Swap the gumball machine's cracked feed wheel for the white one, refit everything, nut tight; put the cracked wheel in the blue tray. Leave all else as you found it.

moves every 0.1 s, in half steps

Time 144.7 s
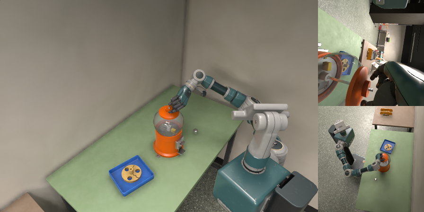C538 R516687491420560501496497400035t515512624i515580625m506544574r490541563l478539558e621685486

R536472506500504492500t501507500i501494500m500500499r500500502
R549478516499506488500t500501500i501500500m500500501r500500502
R563492527500510480500i500502500m500500501l500500501
R571508535499516476500e542480495
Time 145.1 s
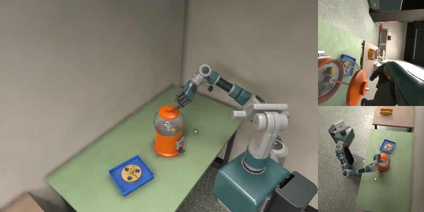C538 R526683495425567504492497400031t515515624i516579625m506544574r490540566l479539559e626682485

R572528539497518470500t500499500e542484495
R568546540497518468500e536494494
R560562540495518466500e525502494
R553570537495520468500e521506495
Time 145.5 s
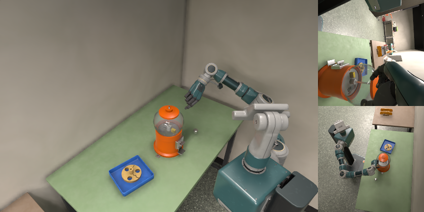C538 R541692504442581511479498402033t515514624i515580625m506544574r490540566l479539560e634680484

R547578535493520469500e514510497
R542584532493520469500e508512498
R535590529491520469500e500516500
R530594526491518469500e492518502
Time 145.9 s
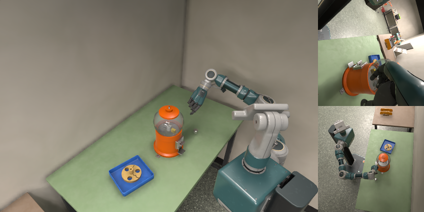C538 R551710512463592513465499406033t515514624i515580625m506544574r490540566l479539560e636682483

R524598523489518470500e482522504
R519600522487518470500e476526503
R519602522488520472500e474526504
R519598520488518474500
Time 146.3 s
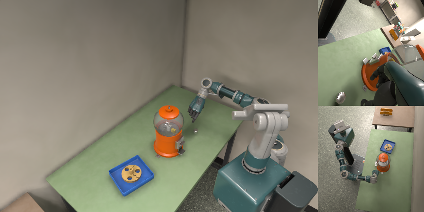C538 R556731517484598507453499412033t515514624i515580625m506544574r490540566l479539560e632687484

R516586519489516476500
R513570513491514479500
R508548510495510487500
R507530505496506493500
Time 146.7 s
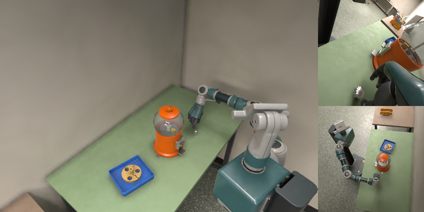C538 R560746520499600501444500417033t515514624i515580625m506544574r490540566l479539560e626692484

R502514500
hold
hold
hold
hold
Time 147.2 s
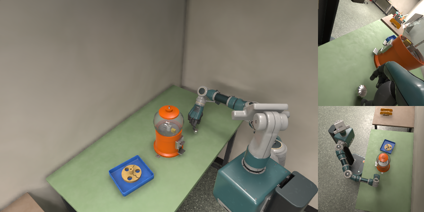C538 R560748521500600500443500418033t515514624i515580625m506544574r490540566l479539560e625693484

R499504496
R499512496
R499524496
R500530498
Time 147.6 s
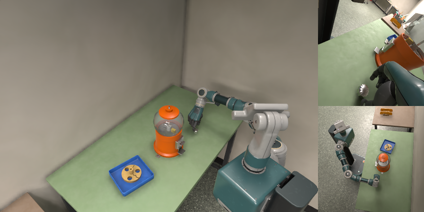C538 R560751521500600500443500418033t515514624i515580625m506544574r490540566l479539560e625694484

R500532498
R499530496
R497522495
R499514496
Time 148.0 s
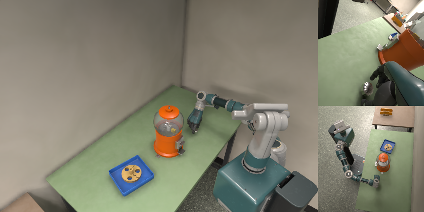C538 R560757521500600500443500417033t515514624i515580625m506544574r490540566l479539560e624697484

hold
hold
hold
Rt500506500i500495500
Rt500511500i500489500
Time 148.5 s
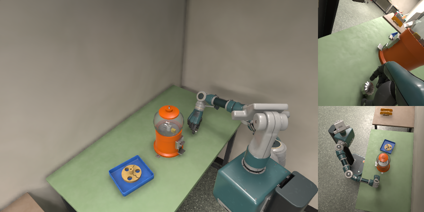C538 R560758521500600500443500418028t515517624i515577625m506544574r490540566l479539560e624697484

Rt500512500i500488500
Rt500510500i500489500
Rt500503499i500496499m500500499l500500499
Rt501509497i502490497m500500497r500500497l501500498
